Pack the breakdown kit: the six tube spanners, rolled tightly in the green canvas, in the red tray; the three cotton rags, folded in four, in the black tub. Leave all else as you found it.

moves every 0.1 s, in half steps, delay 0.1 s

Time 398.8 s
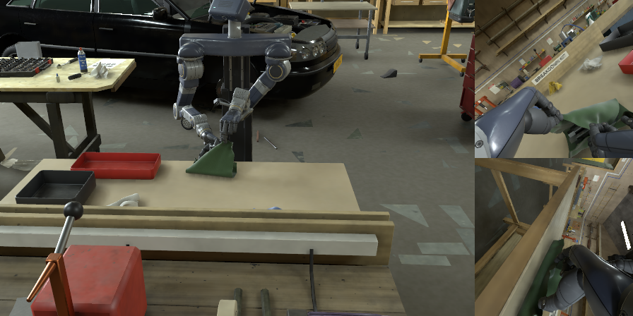C525 R469728716474544414596500470053t515500624i515593625m506543574r490540566l479539560e428712837 L485702707486591460530542586000t515455624i525456624m507450626r489457556l478458551e506705816

R502496518504500498500
R502496518504500498500
R502494521506500500500
R502494518
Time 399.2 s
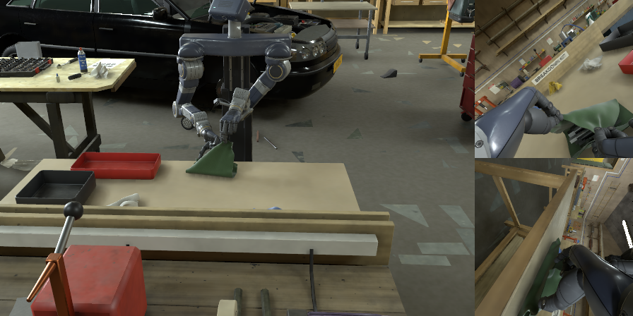C525 R469727720474548416596500471053t515500624i515593625m506543574r490540566l479539560e427711839 L485702707486591460530542586000t515455624i525456624m507450626r489457556l478458551e506705816

R504496517504500498500
R502496513
R502498510
hold
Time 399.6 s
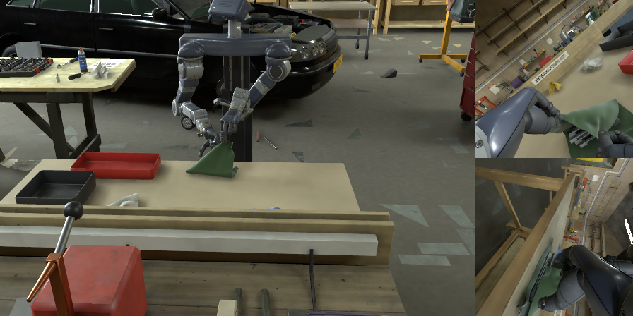C525 R470727723475550417596500471053t515500624i515593625m506543574r490540566l479539560e427709841 L485702707486591460530542586000t515455624i525456624m507450626r489457556l478458551e506705816

hold
hold
hold
hold
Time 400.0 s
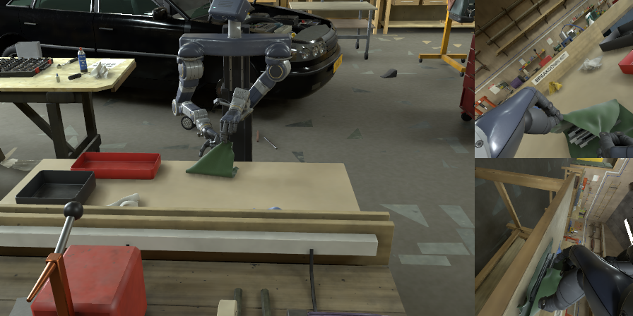C525 R470727723475550417596500471053t515500624i515593625m506543574r490540566l479539560e427709841 L485702707486591460530542586000t515455624i525456624m507450626r489457556l478458551e506705816

hold
hold
hold
hold
hold
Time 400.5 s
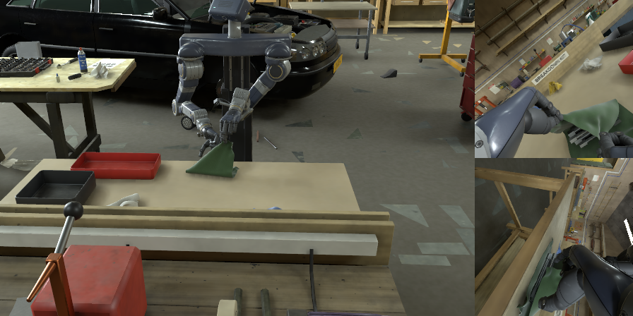C525 R470727723474550417596500471053t515500624i515593625m506543574r490540566l479539560e427709841 L485702707486591460530542586000t515455624i525456624m507450626r489457556l478458551e506705816

hold
Le507506498
Le524522486
Le541538473
